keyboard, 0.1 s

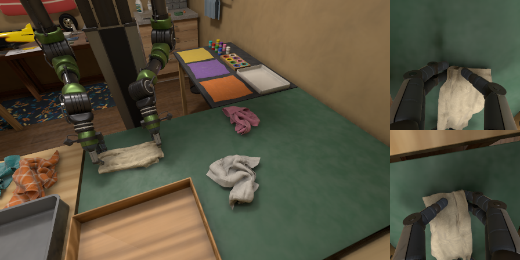R -406 574 440, 0 100 0, -28 0 96, 27, tips 0 -22 145, 12 22 147, -12 22 146. L -186 572 518, 0 100 0, 39 -1 -92, 22, tips 0 20 144, 12 -20 145, -12 -20 146. Base. Camera 600, -3 70 72, 100 4 0

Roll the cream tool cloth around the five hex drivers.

R> a1 r5 s2 x27 thumb 0 7 -4 index 0 -7 -2 middle 0 -6 -3 L> d2 r5 s1 x22 thumb 0 -4 -2 index 0 4 -2 middle 0 3 -2
